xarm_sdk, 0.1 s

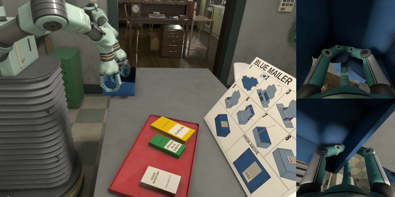R 506 -109 872, 11 1 -99, 2 -100 0, 5, tips 0 -10 143, 6 10 141, -5 10 140. L 566 106 863, 35 -3 -94, -80 -53 -28, 0, tips 0 6 145, 5 -2 145, -6 -9 146. Base. Camera 583 -1014 1308, 9 88 -47, 100 -8 4
right.set_servo_cartesian([506.4, -108.8, 871.6, -179.7, -6.1, 1.3])
right.set_gripper_position(31)
right.move_thumb(0.0, -9.8, 142.8)
right.move_index(5.5, 10.0, 141.3)
right.move_middle(-4.8, 9.6, 139.7)
left.set_servo_cartesian([566.1, 105.8, 863.3, -163.2, -12.2, -60.1])
left.set_gripper_position(0)
left.move_thumb(0.0, 6.3, 145.5)
left.move_index(5.4, -2.1, 145.1)
left.move_middle(-5.6, -9.1, 145.7)
base.move(0.0, 0.0, 0.0)

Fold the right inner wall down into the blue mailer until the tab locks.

right.set_servo_cartesian([505.5, -109.8, 862.5, -180.0, -5.1, 1.3])
right.set_gripper_position(18)
right.move_thumb(0.0, 7.0, 133.8)
right.move_index(-11.0, -6.9, 128.0)
right.move_middle(8.6, -5.4, 129.4)
left.set_servo_cartesian([567.4, 105.6, 859.2, -163.6, -11.6, -60.3])
left.set_gripper_position(132)
left.move_thumb(0.0, -11.7, 133.5)
left.move_index(-18.6, 10.9, 126.1)
left.move_middle(19.4, 9.9, 125.7)
base.move(0.1, 0.0, 0.0)
